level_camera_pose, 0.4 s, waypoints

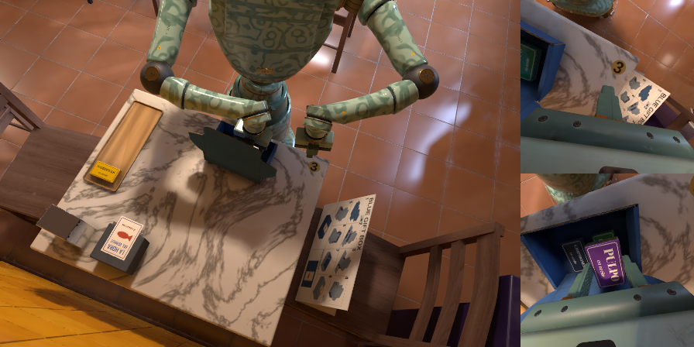R 54 999 517, 1 100 -1, 92 -1 -40, 53. L 246 980 498, 10 100 -1, 99 -10 -14, 0. Base. Camera 1857, 8 92 39, 100 -8 0
R514750379501600499592499460053 L561745375510600499599490486000 B500500500

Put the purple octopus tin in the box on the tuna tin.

R513763379501600499592499460043 L561745374
